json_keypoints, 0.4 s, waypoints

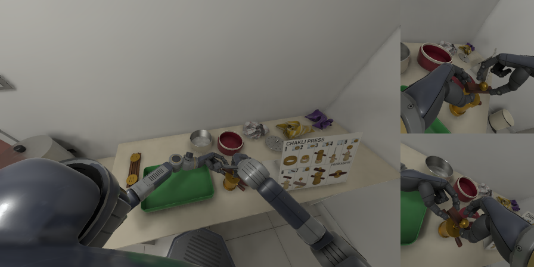R 426 -25 182, -1 -1 -100, 98 17 -1, 37, tips 14 21 124, 24 72 125, 6 74 125, -10 41 60, -22 40 54. L 434 26 152, -15 -94 -30, -99 16 0, 28, tips 15 -25 125, 23 -69 126, 6 -69 125, -10 -40 66, -21 -39 60. Base. Head 20 49. Camera 106 27 761, 62 23 -75, 35 -94 0
{"right": {"points": [426.9, -24.6, 302.2, 398.0, -30.2, 182.4, 454.5, -20.3, 182.0], "thumb": [14.3, 20.9, 123.9], "index": [24.0, 72.5, 125.2], "middle": [5.9, 74.1, 125.0], "ring": [-10.0, 41.5, 59.6], "little": [-21.6, 40.4, 53.6]}, "left": {"points": [452.2, 139.0, 187.6, 410.2, 29.7, 152.0, 457.9, 22.0, 152.1], "thumb": [14.8, -25.4, 124.6], "index": [23.4, -68.8, 125.9], "middle": [5.6, -68.7, 125.3], "ring": [-9.9, -40.2, 65.7], "little": [-21.4, -39.3, 59.6]}, "base": [0.0, 0.0, 0.000], "head": [0.354, 0.850]}

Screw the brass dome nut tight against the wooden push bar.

{"right": {"points": [420.6, -33.2, 300.7, 405.2, -47.3, 178.9, 448.4, -7.1, 183.1], "thumb": [14.3, 19.9, 123.8], "index": [23.9, 73.2, 125.1], "middle": [5.9, 74.8, 125.1], "ring": [-10.0, 39.3, 64.3], "little": [-21.1, 39.3, 59.4]}, "left": {"points": [452.6, 138.8, 187.3, 410.9, 29.4, 151.7, 457.9, 21.8, 151.8], "thumb": [14.7, -25.6, 124.5], "index": [23.3, -68.5, 125.9], "middle": [6.5, -66.7, 125.3], "ring": [-9.9, -40.2, 65.8], "little": [-21.1, -39.3, 59.7]}, "base": [0.0, -0.1, 0.000]}
